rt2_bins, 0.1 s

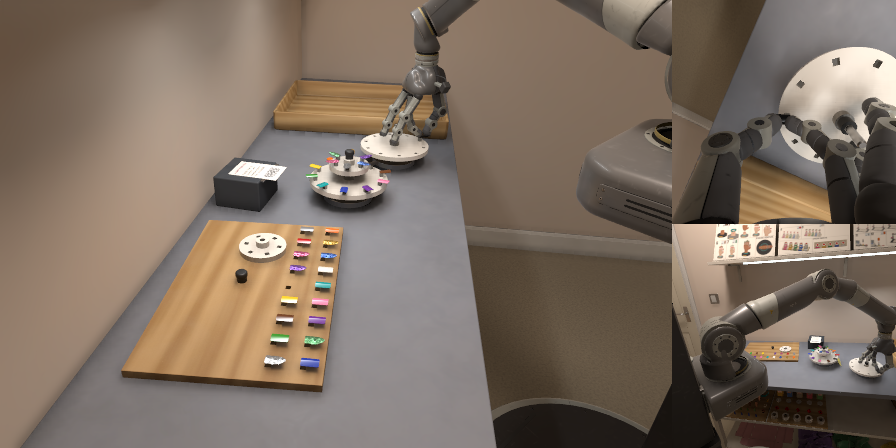R 745 -234 87, -2 -4 -100, 36 93 -4, 3, tips 0 -15 176, 30 101 174, 0 11 178, -30 101 173. Base. Camera -113 880 580, 63 -59 -50, -67 -74 2

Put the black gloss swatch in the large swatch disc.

0 131 127 128 128 128 138 254 128 128 128 128 128 128 128 128 128 128 127 128 128 128 128
